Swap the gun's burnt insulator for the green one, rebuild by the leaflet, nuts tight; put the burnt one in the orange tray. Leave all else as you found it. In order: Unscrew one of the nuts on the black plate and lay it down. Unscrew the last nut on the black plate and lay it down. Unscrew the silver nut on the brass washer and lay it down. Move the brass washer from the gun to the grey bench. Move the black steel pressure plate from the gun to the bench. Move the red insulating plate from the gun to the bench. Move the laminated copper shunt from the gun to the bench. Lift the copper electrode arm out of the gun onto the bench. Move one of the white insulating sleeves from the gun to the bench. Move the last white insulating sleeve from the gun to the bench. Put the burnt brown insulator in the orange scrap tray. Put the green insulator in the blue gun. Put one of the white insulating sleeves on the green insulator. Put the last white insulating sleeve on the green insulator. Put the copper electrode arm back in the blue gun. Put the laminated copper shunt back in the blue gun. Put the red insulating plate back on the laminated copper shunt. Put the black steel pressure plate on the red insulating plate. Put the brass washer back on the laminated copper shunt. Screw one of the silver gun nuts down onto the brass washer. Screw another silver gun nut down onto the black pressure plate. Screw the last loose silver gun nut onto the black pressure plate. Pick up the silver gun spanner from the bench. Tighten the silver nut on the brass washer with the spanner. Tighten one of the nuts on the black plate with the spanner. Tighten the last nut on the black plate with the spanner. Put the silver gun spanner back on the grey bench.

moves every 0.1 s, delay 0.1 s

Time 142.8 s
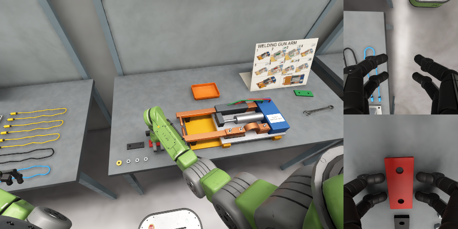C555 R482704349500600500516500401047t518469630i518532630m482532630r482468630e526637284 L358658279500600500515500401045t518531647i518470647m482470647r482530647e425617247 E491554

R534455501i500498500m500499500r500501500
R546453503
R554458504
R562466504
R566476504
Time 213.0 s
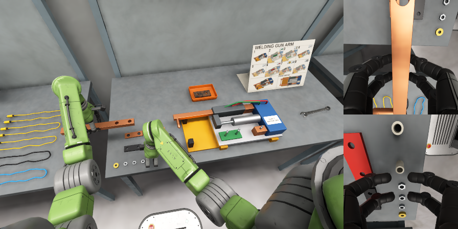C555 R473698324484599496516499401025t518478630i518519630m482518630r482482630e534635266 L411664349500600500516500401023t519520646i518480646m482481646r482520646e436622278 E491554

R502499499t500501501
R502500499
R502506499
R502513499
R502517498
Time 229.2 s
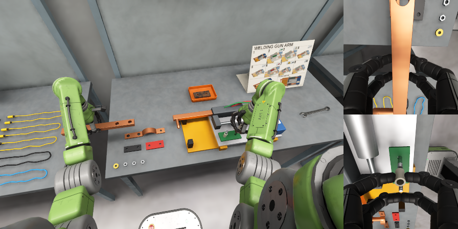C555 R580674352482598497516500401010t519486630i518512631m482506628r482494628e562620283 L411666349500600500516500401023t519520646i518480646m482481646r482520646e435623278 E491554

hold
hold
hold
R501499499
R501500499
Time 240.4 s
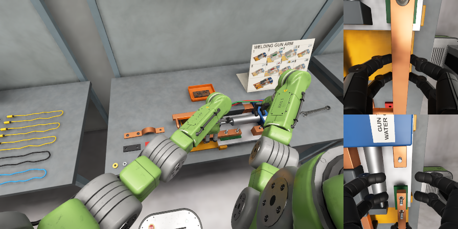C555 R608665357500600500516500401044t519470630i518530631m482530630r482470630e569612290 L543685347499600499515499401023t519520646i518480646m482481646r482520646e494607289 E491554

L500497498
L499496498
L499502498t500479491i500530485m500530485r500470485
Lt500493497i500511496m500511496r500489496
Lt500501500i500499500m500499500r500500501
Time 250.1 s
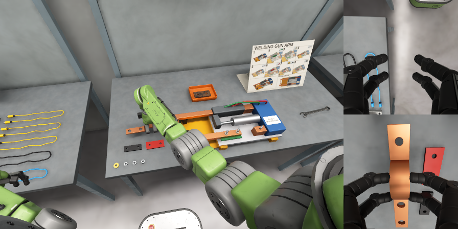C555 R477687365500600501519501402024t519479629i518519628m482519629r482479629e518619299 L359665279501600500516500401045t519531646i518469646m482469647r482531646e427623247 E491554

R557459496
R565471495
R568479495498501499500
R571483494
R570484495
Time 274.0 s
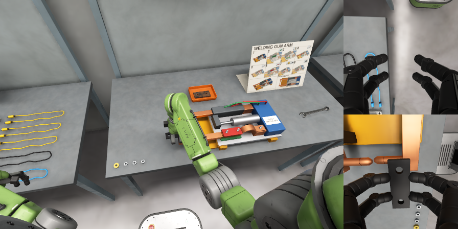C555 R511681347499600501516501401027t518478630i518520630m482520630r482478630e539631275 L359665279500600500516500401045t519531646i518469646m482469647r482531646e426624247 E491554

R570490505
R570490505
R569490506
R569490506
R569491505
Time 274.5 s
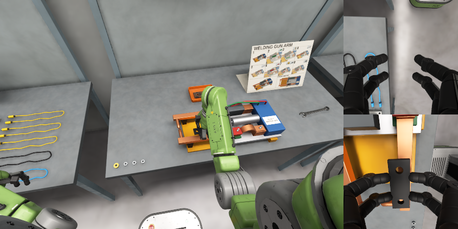C555 R545676350499600500516500401027t518478630i518520630m482520630r482478630e547628275 L359665279500600500516500401045t519531646i518469646m482469647r482531646e426624247 E491554

R569491505
R566493505
R556496504
R543501503
R525509501
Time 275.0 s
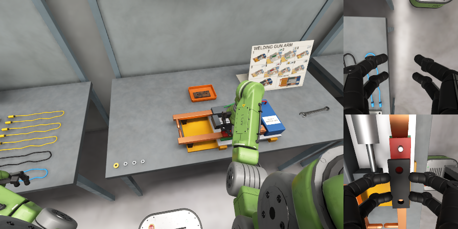C555 R575673353499600500516500401027t518478630i518520630m482520630r482478630e555625280 L359665279500600500516500401045t519531646i518469646m482469647r482531646e425624247 E491554

R511513500
R504510499
hold
hold
R500499499
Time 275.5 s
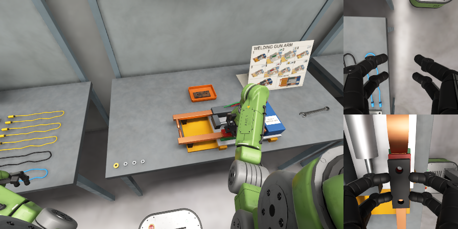C555 R578677353500600500516500401027t518478630i518520630m482520630r482478630e556626280 L359665279500600500516500401045t519531646i518469646m482469647r482531646e426624247 E491554

hold
hold
R500500499
hold
R500500499
hold
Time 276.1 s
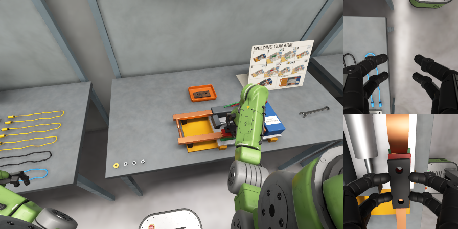C555 R578678353500600500516500401027t518478630i518520630m482520630r482478630e556627280 L359665279500600500516500401045t519531646i518469646m482469647r482531646e425624247 E491554

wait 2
R500501499
R500504499500501500500
R500505499t500510496m500481490r500520489
R500505498
hold
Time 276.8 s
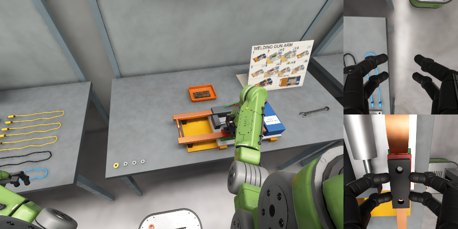C555 R577680353500600500515500401027t518478630i518520630m482520630r482478630e556628280 L359665279500600500516500401045t519531646i518469646m482469647r482531646e425624247 E491554

hold
hold
hold
R501502500
R501506500
R500509499
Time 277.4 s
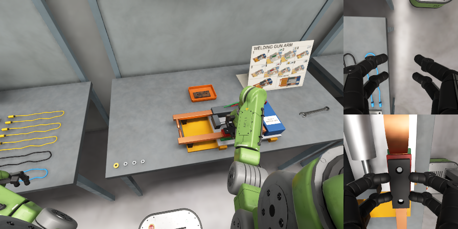C555 R578681353500600500515500401027t518478630i518520630m482520630r482478630e556628280 L359665279500600500516500401045t519531646i518469646m482469647r482531646e426624247 E491554

R500510499t500507497i500486493m500486493r500516492
R500506499t500503499i500495498m500495498r500506498
Rt500499500i500500501m500500501r500500501
Ri500501500m500501500r500499500
Rt500498500i500501500m500501500r500498500
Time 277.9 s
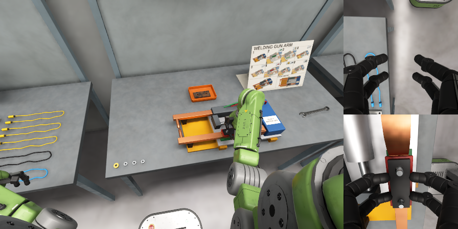C555 R577684353500600500515500401030t518476630i518522630m482522631r482477631e556629279 L359665279500600500516500401045t519531646i518469646m482469647r482531646e426624247 E491554

Rt500498499i500502499m500502499r500498499
Rt500495500i500506500m500505500r500495500
Ri500507500m500506500r500495500
Rt500498501i500505501r500495501
Rr500498501
hold
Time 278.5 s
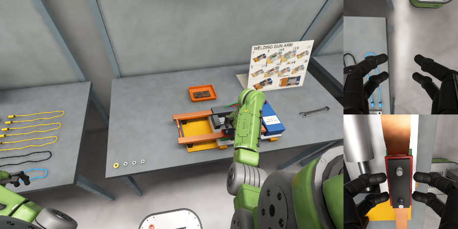C555 R577684353500600500515500401041t518471630i518528630m482528630r482471630e556629279 L359665279500600500516500401045t519531646i518469646m482469647r482531646e426624247 E491554

Rt500501500m500500501r500501500
hold
Rm500499500
hold
R501497499
R501487499
R498477498t500502500i500497500m500497500r500503500
R485473496i500496499m500497499r500503499
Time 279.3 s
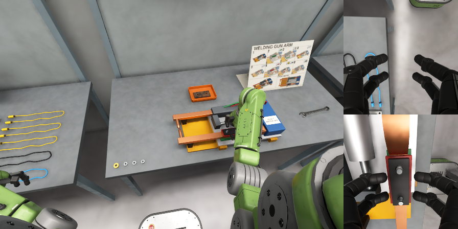C555 R577680353500600500515500401040t518473630i518528631m482527631r482472631e556628279 L359665279500600500516500401045t519531646i518469646m482469647r482531646e425624247 E491554

R469477492t500505498i500491496m500491496r500509496
R451488489t500499500i500499500m500499500r500501500
R438499487499500501500t500503499i500494499m500494499r500506499
R432507491499500502500t500499501i500503502m500503502r500498502
R431509494t500500501r500498501
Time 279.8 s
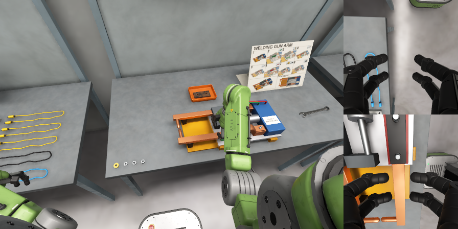C555 R552675349500600500515500401030t518476630i518521629m482521629r482478629e549628273 L359665279500600500516500401045t519531646i518469646m482469647r482531646e426624248 E491554

R432510489
R432511480500500502500
R433511474
R434511473500500502500
R434511476499500502500
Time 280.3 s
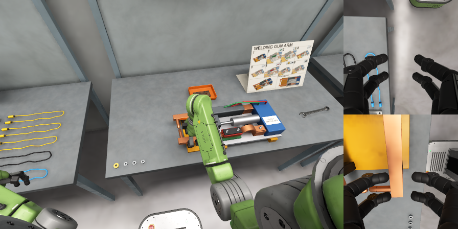C555 R518680340499600500515500401034t518475631i518525631m482525630r482475630e542633268 L359665279500600500516500401045t519531646i518469646m482469647r482531646e426624247 E491554

R433511480499500503500
R433512484
R433514484
R433515484500499502500
R434516483500499503500
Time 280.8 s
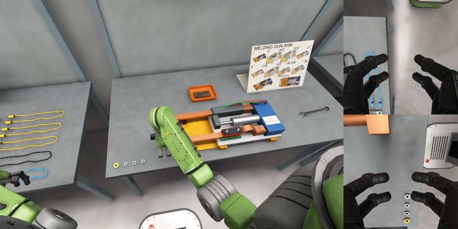C555 R484687331498600499516499401034t518475631i518525631m482525630r482475630e532635271 L359665279500600500516500401045t519531646i518469646m482469647r482531646e426624247 E491554

R434517483
R434517483
R434517483500500503500
R434517483
R435517484
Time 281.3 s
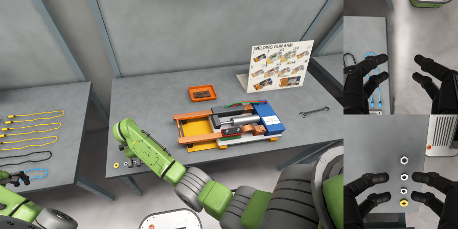C555 R450696323496600499516499401034t518475631i518525631m482525630r482475630e514632277 L359665279500600500516500401045t519531646i518469646m482469647r482531646e426624248 E491554

R437516485e453475511
R447513487500500503500e458473509
R460509489
R479504494
R493500498
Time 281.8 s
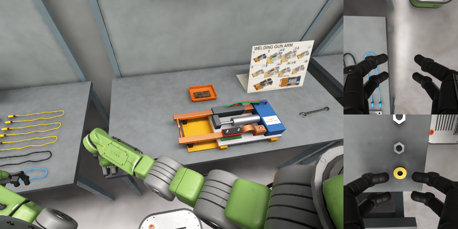C555 R426702317494600498516499401034t518475631i518525631m482525630r482475630e496621281 L359665279500600500516500401045t519531646i518469646m482469647r482531646e427624247 E491554

hold
hold
hold
hold
R501507499
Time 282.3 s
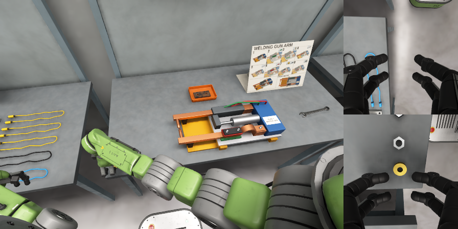C555 R426702317493600498516500401034t518475631i518525631m482525630r482475630e495621281 L359665279500600500516500401045t519531646i518469646m482469647r482531646e426624247 E491554

R501514499
R502518499
R501515499
R502509499
R501502499
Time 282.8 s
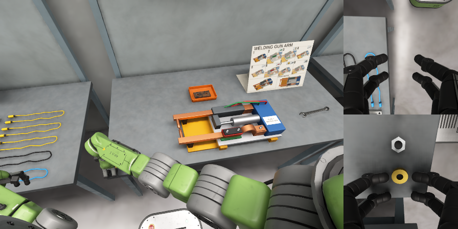C555 R426710317494600498516499401034t518475631i518525630m482525630r482475630e493619282 L359665279500600500516500401045t519531646i518469646m482469647r482531646e427624247 E491554

hold
Rt500504500i500497500m500498500r500502500
Rt500506500i500495500m500495500r500505500
hold
Ri500495500m500495500r500505500
Rt500502500i500495500m500495500r500505500
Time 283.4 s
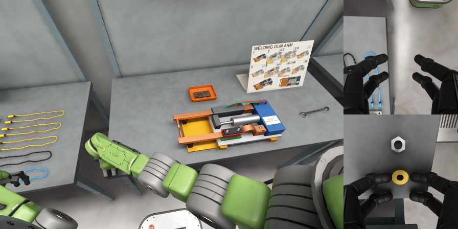C555 R426710317493600498516500401025t518480630i518521630m482520630r482480630e493619282 L359665279500600500516500401045t519531646i518469646m482469647r482531646e426624247 E491554

Rm500495500r500505500
Rt500497500i500501500m500495500r500505500
Rm500495500r500505500
Rm500495500r500505500
Rt500501500i500500501m500498500r500502500
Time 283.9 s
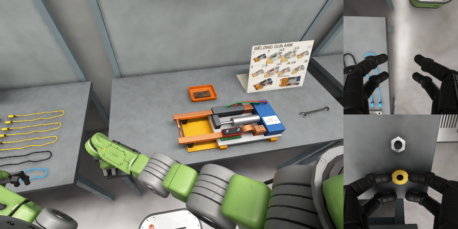C555 R426710317493600498516500401025t518479630i518520630m482513630r482487630e493619282 L359665279500600500516500401045t519531646i518469646m482469647r482531646e426624247 E491554

Rt500505499i500495498m500497498r500503498
Rt500508498i500491497m500494496r500506496
Rt500508497i500488495m500491495r500509495
R501495499
R502489500t500508497i500488495m500495498r500505498
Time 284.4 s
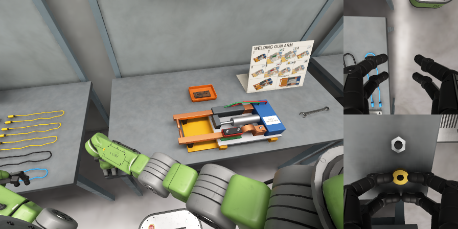C555 R426710317493600498516499401020t518482630i518517630m482506627r482494627e493619282 L359665279500600500516500401045t519531646i518469646m482469647r482531646e426624247 E491554

R506481501501502500500
R514476503500505500500
R531477507500511500500
R549480512500518500500
R562482516500523500500
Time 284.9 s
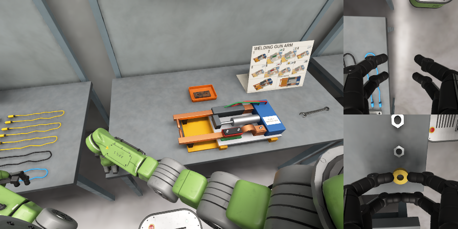C555 R434700319493600500506500400019t518482631i518517630m482506627r482494627e507628278 L359665279501600500516500401045t519531646i518469646m482469647r482531646e427624247 E491554

R565481517500524500500
R565481517499524499500
R566482517499525499500
R566482518500525499500
R566482518500525498500
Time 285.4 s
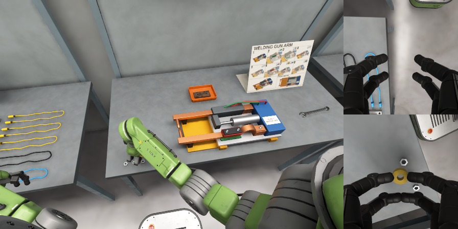C555 R466691328492600503464500407019t518482631i518517630m482506627r482494627e528636272 L359665279500600500516500401045t519531646i518469646m482469647r482531646e426624247 E491554

R566482518499525498500
R566484517499525499500
R567486517500525499500
R567488517500524499500
R568489519500524498500
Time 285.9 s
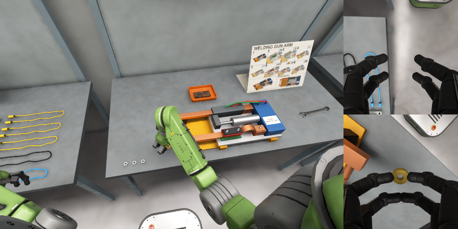C555 R496683336494600505431499427019t518482631i518517630m482506627r482494627e538636268 L359665279500600500516500401045t519531646i518469646m482469647r482531646e426624248 E491554

R566489522499524499500
R566490526499524499500
R568490530500524499500
R570490525500524498500
R572490517500524498500
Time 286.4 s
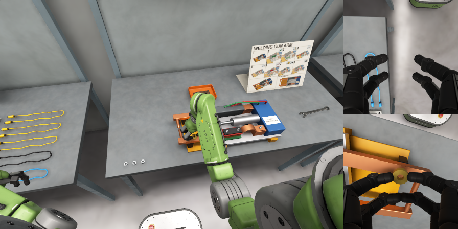C555 R533677350496600506406499466019t518482631i518518630m482506627r482494627e545634273 L359665279500600500516500401045t519531646i518469646m482469647r482531646e426624248 E491554

R572492507500525499500
R571494500500525499500
R569495500500524499500
R569496506500524499500
R570497511500524499500
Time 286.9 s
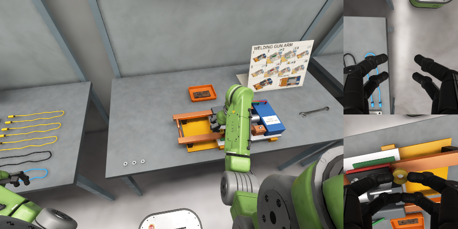C555 R567674353499600507400499507019t518482631i518518630m482506627r482494627e554633278 L359665279500600500516500401045t519531646i518469646m482469647r482531646e425624248 E491554

R570498513500525499500
R570497514500525499500
R570497513500524499500
R567496512500523498500
R562497510501521498500
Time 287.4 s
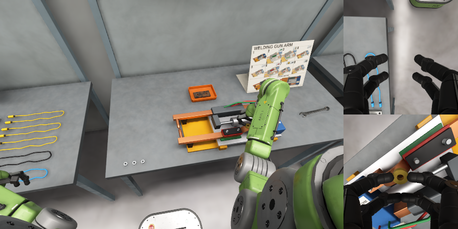C555 R602673360502600505412499548019t518482631i518517630m482506627r482494627e569627290 L359665279500600500516500401045t519531646i518469646m482469647r482531646e425624247 E491554

R546502508501516499500
R530509504501511499500
R514515502
R505517500t500508496i500489496
R500512499
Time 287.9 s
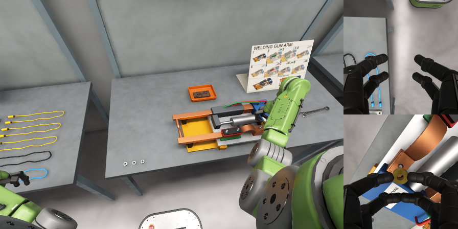C555 R619677363504600505424500565019t518482631i518518630m482506627r482494627e575625295 L359665279500600500516500401045t519531646i518469646m482469647r482531646e425624247 E491554

hold
hold
hold
R500502500
R500504500
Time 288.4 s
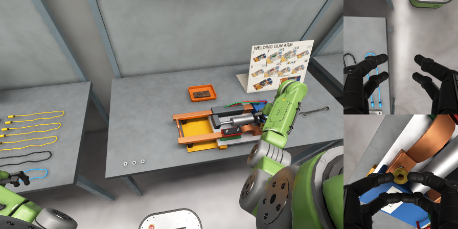C555 R619679363505600505424500565019t518483631i518518631m482506627r482494627e575625295 L359665279500600500516500401045t519531646i518469646m482469647r482531646e425624247 E491554

R500505499
R500504499
R500503499
hold
hold
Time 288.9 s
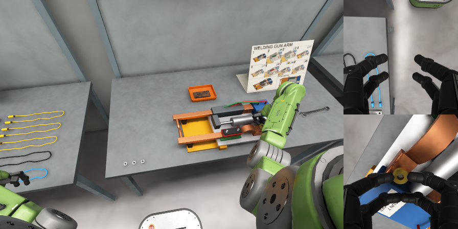C555 R619682363505600505424500565019t518483631i518518631m482506627r482494627e575626295 L359665279500600500516500401045t519531646i518469646m482469647r482531646e425624247 E491554

hold
hold
R500502499
R500505499
R500508499
R500509499t500506497i500491496m500496499r500504499
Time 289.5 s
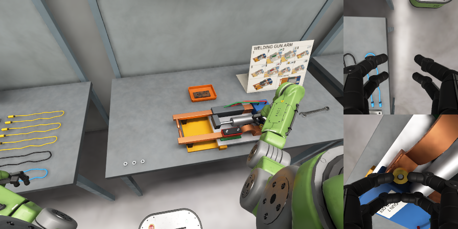C555 R619683363505600505424500565019t518483631i518518631m482506627r482494627e575626295 L359665279500600500516500401045t519531646i518469646m482469647r482531646e425624247 E491554

R500506499t500502499i500497499m500499500r500501500
Rt500499500i500501500m500501500r500499500
R500500499t500499500
Rt500498500i500502500m500502500r500498500
Rt500498500i500502500m500503500r500497500
Rt500495499i500506500m500508500r500492500
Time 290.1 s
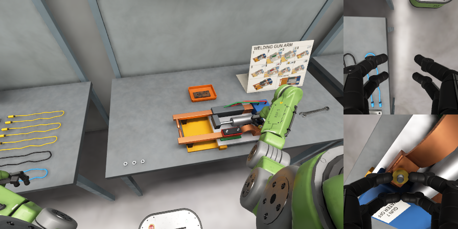C555 R619685363505600505424500565024t518480631i518520631m482509628r482491628e575627295 L359665279500600500516500401045t519531646i518469646m482469647r482531646e425624247 E491554

Rt500490500i500511500m500515502r500485502
Rt500492500i500511500
Rt500498500i500509500m500509502r500491502
Rt500503500i500506500m500505501r500495501
Ri500502500r500496501
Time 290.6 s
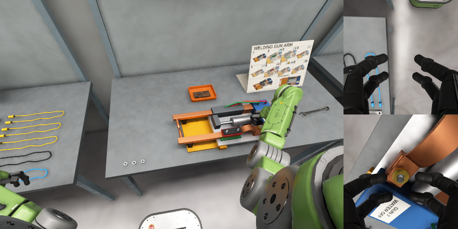C555 R619685363505600505424500565043t518473631i518532630m482524630r482477630e575627295 L359665279500600500516500401045t519531646i518469646m482469647r482531646e425624247 E491554

Ri500496500
Ri500493500r500497501
Rr500497501
Ri500496500r500497502
Rr500497502
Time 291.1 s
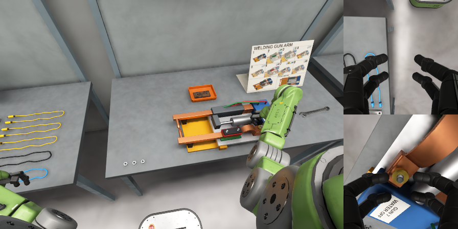C555 R619685363505600505424500565035t518475631i518526630m482525630r482475630e575627295 L359665279500600500516500401045t519531646i518469646m482469647r482531646e425624247 E491554

hold
Rr500497502
R501498499
R501489499
R499478499t500502500i500497500m500498500r500501501
R491468497500497500500t500501500i500499500m500499500r500503499
R479467495500493500500t500503499i500495499m500495499r500507497
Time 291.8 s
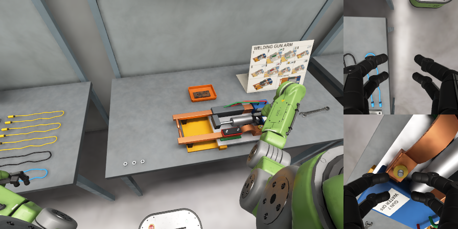C555 R618678363505600506423500564031t518476631i518524630m482524630r482475631e574626294 L358665279500600500516500401045t519531646i518469646m482469647r482531646e425624247 E491554

R460479491500486500500t500503500i500497500m500497500r500505499
R443492488500480500500t500501499i500497499m500497499r500503499
R434501485500476500500t500500501i500499501m500499501r500501501
R433502485501476500500t500499500i500498500m500498500r500502500
R433503485501476501500t500503499i500494498m500494498r500506498
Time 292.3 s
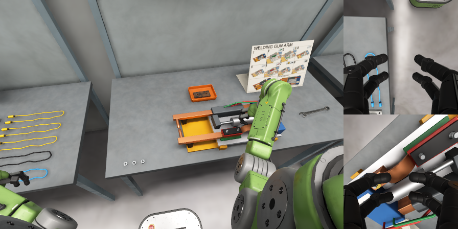C555 R592673357504600509406501535026t518478631i518520630m482520630r482480630e561632284 L359665279500600500516500401045t519531646i518469646m482469647r482531646e426624247 E491554

R433503486500475501500t500501500i500499500m500499500r500501500
R434503492500475501500i500502501m500502501r500498501
R435503498500476501500t500500501
R434503502501476501500
R433505503501475501500
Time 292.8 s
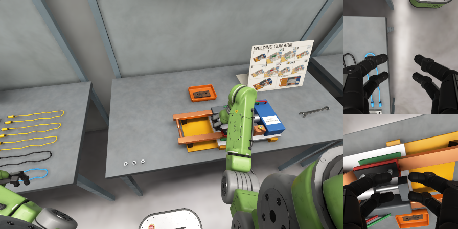C555 R561674355500599510400501498025t518479631i518520631m482520630r482480631e552635276 L359665279500600500516500401045t519531646i518469646m482469647r482531646e426624248 E491554

R431507498501475501500
R430508490501476501500
R431509480501476502500
R433510472501476502500
R437510465501475502500
